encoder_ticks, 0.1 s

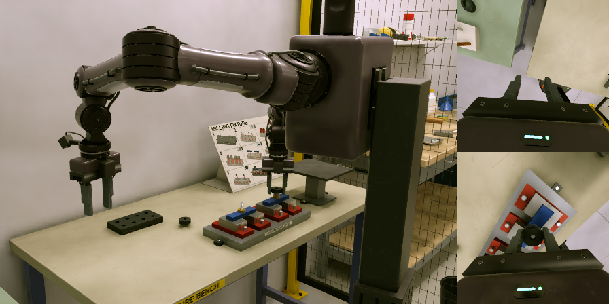R joints 90 72 -126 113 -57 -13 -173, 353 -336 959, 0 0 -100, -87 -49 0, 40. L joints 115 66 -125 98 -77 8 120, 462 391 1109, 0 0 -100, 0 -100 0, 48. Torso joints 908. Base. Camera -318 1093 1500, 51 -83 -25, -85 -53 1
3077,2868,617,3335,1404,1896,85,40,3355,2805,626,3166,1175,2134,3408,48,908,0,0,2048

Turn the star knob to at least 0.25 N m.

3065,2870,631,3334,1400,1897,185,31,3355,2805,626,3166,1175,2134,3408,48,908,0,0,2048
